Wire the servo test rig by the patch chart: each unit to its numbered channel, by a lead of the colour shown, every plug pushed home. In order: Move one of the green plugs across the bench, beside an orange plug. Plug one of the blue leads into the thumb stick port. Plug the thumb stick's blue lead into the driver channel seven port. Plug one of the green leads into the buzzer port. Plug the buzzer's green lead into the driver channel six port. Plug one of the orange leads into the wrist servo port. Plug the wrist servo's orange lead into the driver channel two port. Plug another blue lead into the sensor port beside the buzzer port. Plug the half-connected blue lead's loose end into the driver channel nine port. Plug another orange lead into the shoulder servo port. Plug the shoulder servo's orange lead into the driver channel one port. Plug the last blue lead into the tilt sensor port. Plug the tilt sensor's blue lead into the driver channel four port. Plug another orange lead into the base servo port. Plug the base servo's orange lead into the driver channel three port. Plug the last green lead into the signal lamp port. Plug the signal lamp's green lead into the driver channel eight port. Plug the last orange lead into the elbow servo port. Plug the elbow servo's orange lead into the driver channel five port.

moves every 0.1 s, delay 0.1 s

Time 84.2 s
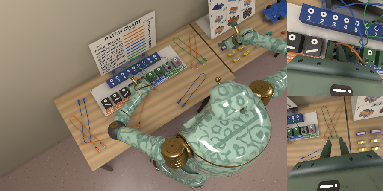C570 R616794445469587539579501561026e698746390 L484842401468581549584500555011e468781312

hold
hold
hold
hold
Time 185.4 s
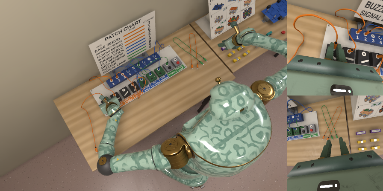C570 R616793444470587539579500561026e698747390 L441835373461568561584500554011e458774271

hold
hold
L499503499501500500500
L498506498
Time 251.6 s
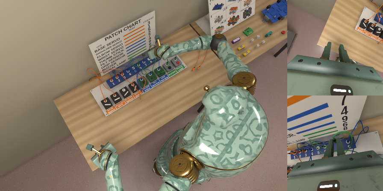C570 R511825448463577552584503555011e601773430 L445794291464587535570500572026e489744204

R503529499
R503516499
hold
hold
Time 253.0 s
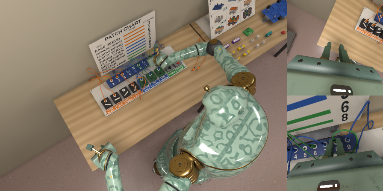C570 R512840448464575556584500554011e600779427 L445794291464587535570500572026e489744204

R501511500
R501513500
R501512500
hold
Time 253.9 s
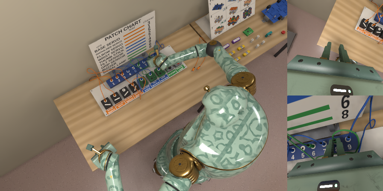C570 R511842448464575556584500554011e600780427 L445794292464587535570500571026e489744204

R501499500500500500500
hold
hold
R501499500500500500515
hold
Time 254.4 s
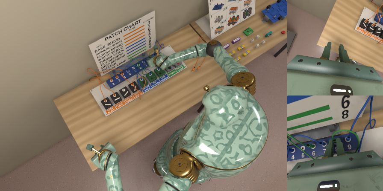C570 R512842448464575556584500555011e600780427 L445794291464587535570500572026e489744204

hold
R500499499
R502493496499499501500
R507482491498497502500
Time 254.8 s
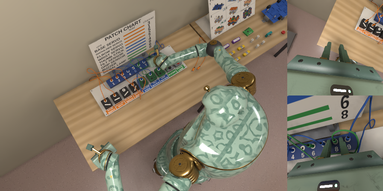C570 R512841448464575555584500555026e601780427 L445794291464587535570500572026e489744204

R514471485498492504500e526483512
R519462478497485506500
R523458475498478507500
R525459476501471508500
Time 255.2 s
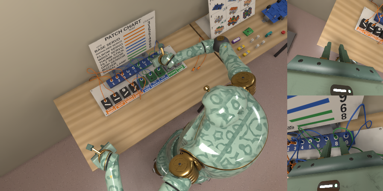C570 R518828440450573546574507567026e617771432 L445794291464587535570500571026e489744204

R526462479506467510500
R526464481511465511500
R525466484517465512500
R524469488521466512500
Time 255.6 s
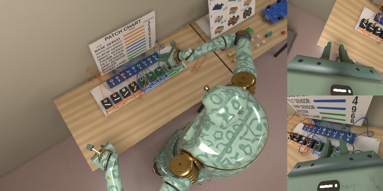C570 R529812432424560524533504594026e643761430 L445794291464586535570500571026e490744204

R525472490525467512500
R526476490528468513500
R526481489528471512500
R526486489528473511500
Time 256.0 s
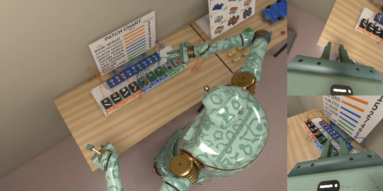C570 R539801427409540504490468594026e659753423 L445794291464586535570500571026e490744204

R527489490529475511500
R531494492531475510500
R535497494534475510500
R539503496535476509500
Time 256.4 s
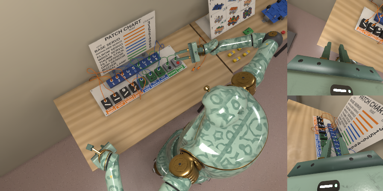C570 R551796423406530485468429562026e668748417 L445794291464586535570500571026e489744204

R541508500535477509500
R542513503535478508500
R543517505535478507500
R544521506534478506500
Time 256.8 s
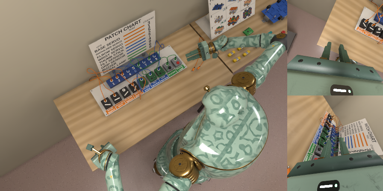C570 R569800424409531471466406506026e673745412 L445794291464586535570500571026e489744204

R543524507534478506500
R538526509534477507500
R532527511534475508500
R525528512533474508500
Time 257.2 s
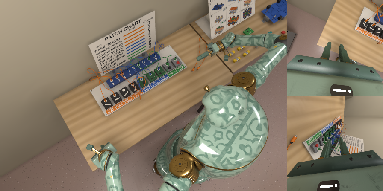C570 R585810427417540461482415451026e674745411 L445794291464586535570500571026e489744204

R520529512533472508500
R516530512533471508500
R513532513531470509500
R511533514529469510500
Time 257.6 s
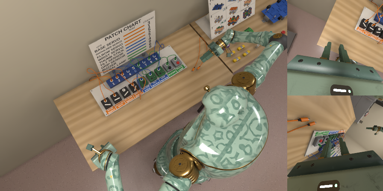C570 R593823432430552452519449416026e668749417 L445794291464587535570500571026e489744204

R509533513527468510500
R506530510523469510500
R504525507519472510500
R502520504514477508500
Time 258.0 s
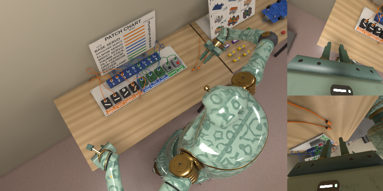C570 R597836437445562444562486423026e658756424 L445794291464587535570500572026e489744204

R501514502510483505500
R500506500505491502500
R501501500502498501500
hold
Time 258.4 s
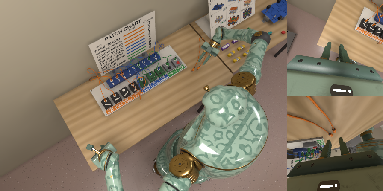C570 R597841438452566442577500436026e655758425 L445794291464587535570500571026e489744204

hold
hold
hold
hold
R497506496
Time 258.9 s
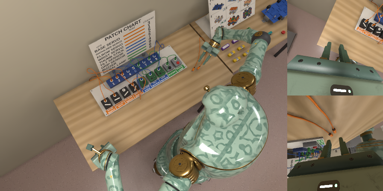C570 R597841438452566442577500436026e655758425 L445794291464587535570500572026e489744204

R494514492
R495520492
R497521495e487507505
R498517496e489506504
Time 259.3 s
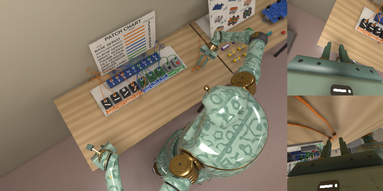C570 R595849435452565442577500436026e651761427 L445794291464587535570500571026e489744204

R499511497
R501506498
R500502499
hold
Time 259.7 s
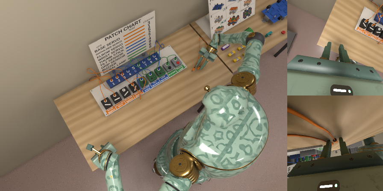C570 R595852435451565442577500436026e649762427 L445794291464586535570500571026e489744204

R500502499500499499500
hold
hold
R500501499500500500474
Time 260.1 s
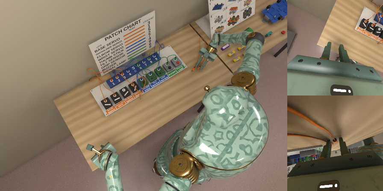C570 R595852435452566442577500436026e649762427 L445794291464586535570500571026e489744204

R500500499
hold
hold
hold
R499489500498508497500
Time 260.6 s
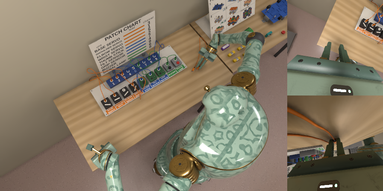C570 R595852435452566442577500436011e650762427 L445794291464587535570500572026e489744204

R498477499495517495500
R493466494490524493500
R486461488484529492500
R477462481478529492500
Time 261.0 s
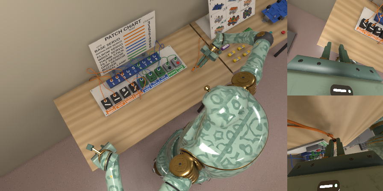C570 R591839432441564450551483416010e661754422 L445794291464586535570500572026e489744204

R469467474475527493500
R463473469473524492500
R460478466472522492500
R459481465471520491500
